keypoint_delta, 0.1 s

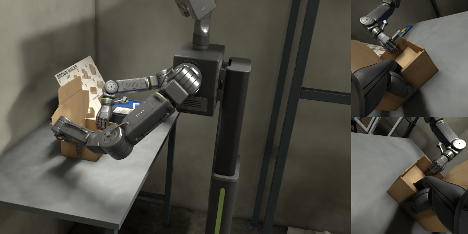R -275 802 1663, 0 100 0, -11 0 -99, 4, tips 14 32 103, 19 49 104, 5 48 103, -10 47 101, -23 49 91. L -345 810 1434, 2 100 8, -29 9 -95, 4, tips 10 -28 104, 14 -45 103, 2 -44 105, -10 -43 102, -25 -43 92. Base. Camera 1699, 3 39 92, 100 -7 0

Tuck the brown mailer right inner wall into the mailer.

R501512498500499496501499505t502525487i498487494m500492496r500496498l500500500 L500500501501500505498500496t505467482i503514493m502510495r500506496l500501500
